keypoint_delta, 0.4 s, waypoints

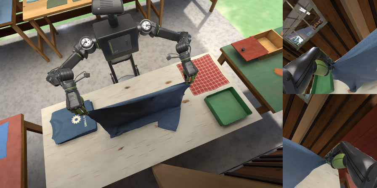R -338 725 238, 14 91 -38, 31 -41 -86, 0, tips 17 42 124, 25 50 126, 6 44 123, -10 43 56, -22 42 51. L 270 809 467, 13 93 -35, -33 37 87, 0, tips 15 -36 125, 25 -49 125, 6 -51 125, -10 -43 56, -22 -42 51. Base. Camera 1138, -4 90 43, 100 4 0

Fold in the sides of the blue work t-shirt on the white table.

R492530521491508525491512523t504537478i492478489m498486491r500500500l500500500 L492531523492506522492509520t505459478i492520490m498518489r500500500l500500500
